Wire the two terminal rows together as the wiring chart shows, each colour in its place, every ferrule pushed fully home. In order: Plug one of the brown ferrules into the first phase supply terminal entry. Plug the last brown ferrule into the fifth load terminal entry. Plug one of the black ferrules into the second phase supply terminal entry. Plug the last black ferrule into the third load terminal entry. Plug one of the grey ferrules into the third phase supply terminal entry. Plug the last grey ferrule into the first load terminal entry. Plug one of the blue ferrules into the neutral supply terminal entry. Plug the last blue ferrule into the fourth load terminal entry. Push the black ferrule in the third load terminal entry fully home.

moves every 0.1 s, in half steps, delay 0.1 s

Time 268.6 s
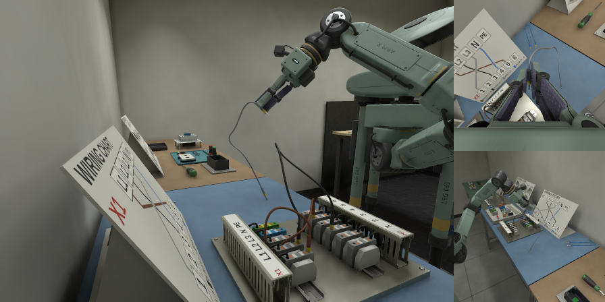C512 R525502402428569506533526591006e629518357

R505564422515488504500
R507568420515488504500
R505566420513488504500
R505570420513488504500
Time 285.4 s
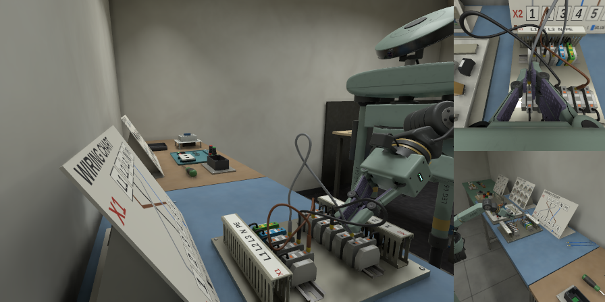C512 R554550342428564473464500593006e678552359

R500516500
R502514500
R500510500
hold
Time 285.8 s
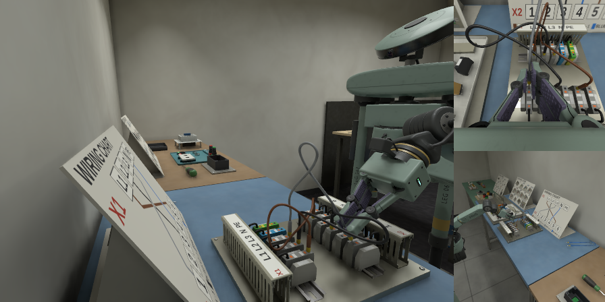C512 R554552342428563472465500594006e679554359

R504510501
R511510504
R515510506
R517508505
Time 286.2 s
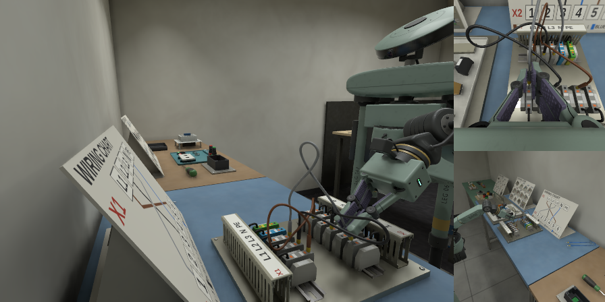C512 R555552342427562472465501594006e680555360

R517510505
R515510506
hold
R504506501
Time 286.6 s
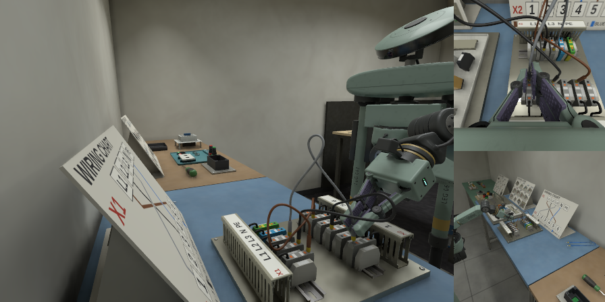C512 R557552343428563472465500593006e682555361

hold
R502506502
hold
hold
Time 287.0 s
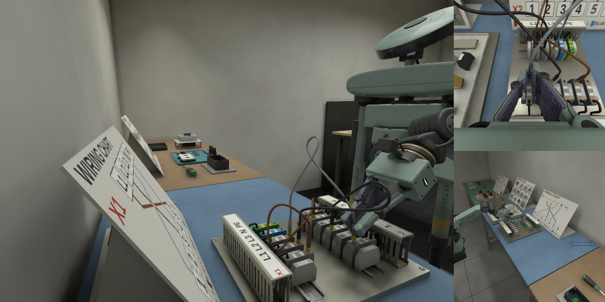C512 R557552343428563472464500593006e682555361

hold
hold
hold
R502508502
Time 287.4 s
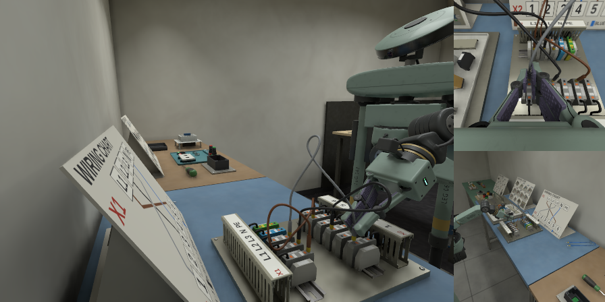C512 R558552343428563472464500593006e682555361

R502512502
R502516500
R500520500
R500524500
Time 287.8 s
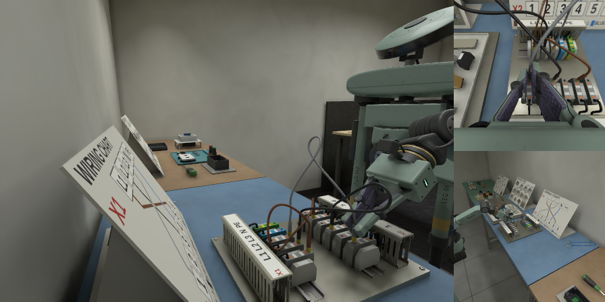C512 R558553343427563472465500593006e683556361

R500528500
R500528500
R498528500
R498532500
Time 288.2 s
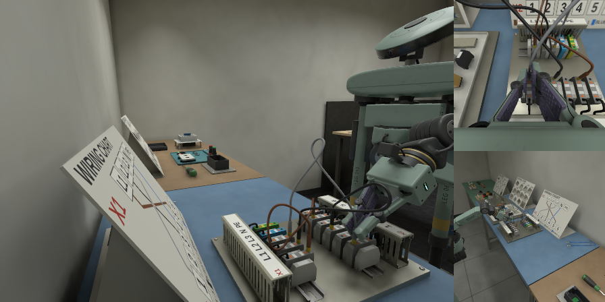C512 R558554343427562472464501593006e683558362

R498532498
R496528499
hold
hold
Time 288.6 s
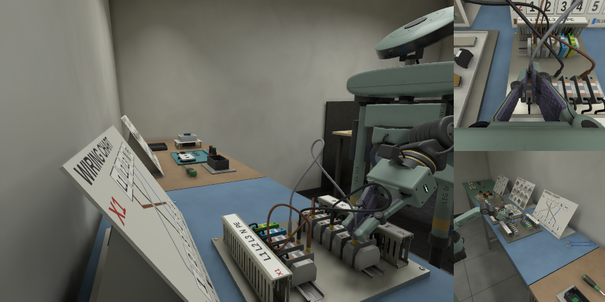C512 R558555343427562472464501593006e684558362

R496528499
R496524499
R498514498
R498506500
R498498500
R498496500
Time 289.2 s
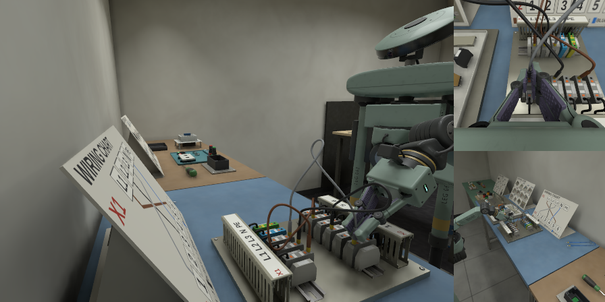C512 R558555343428563472464500593006e683557362

hold
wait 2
R500500500500500500500
hold
hold
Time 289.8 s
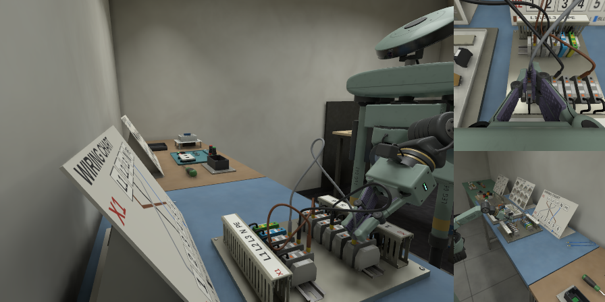C512 R558555343429565473464500593006e683556361

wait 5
R500500500500500500514
R500500500500500500510
hold
hold
hold
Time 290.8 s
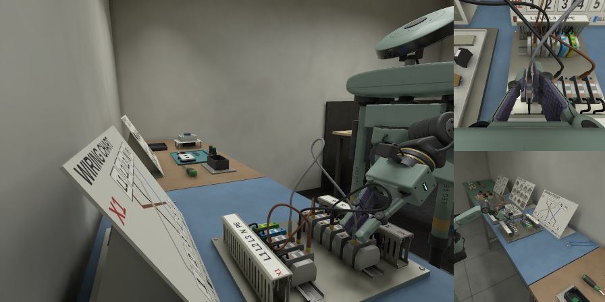C512 R558555343429564473464500593016e683556361

hold
R504492501
R511482504
R520466509
R525454514502500498500
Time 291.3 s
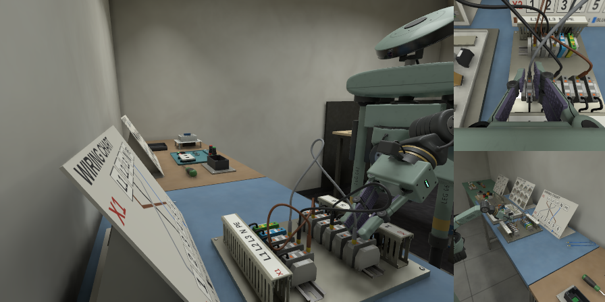C512 R560552344429565473464500593016e684554362

R521450527501502492500
R507456541500502488500
R488472561498504486500
R473490578495504485500
